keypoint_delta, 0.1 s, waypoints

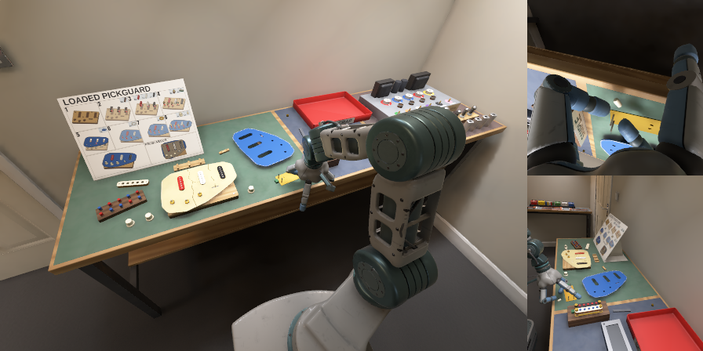R 168 632 581, 8 92 38, -97 -2 26, 23, tips 0 -22 126, 118 0 144, 0 20 126, -118 0 144. Base. Head -13 47. Camera 647, 0 73 69, 100 0 0

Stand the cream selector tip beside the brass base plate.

R508429504486509484484497501t500500501i506500494m500502501r493500494
